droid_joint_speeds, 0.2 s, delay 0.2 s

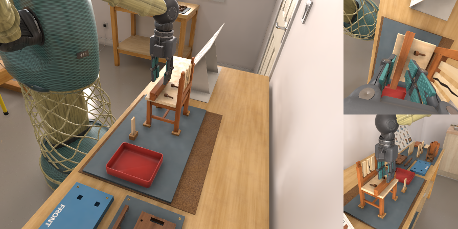R joints 131 21 60 109 -55 -69 -38, 636 40 202, 0 0 -100, 95 32 0, 34. Torso joints 508. Camera 1107 -549 612, -45 65 -61, 78 62 8

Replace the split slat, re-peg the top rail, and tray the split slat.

[0.19, -0.25, -0.06, -0.15, -0.01, -0.32, 0.01, 0.74, 0.000]
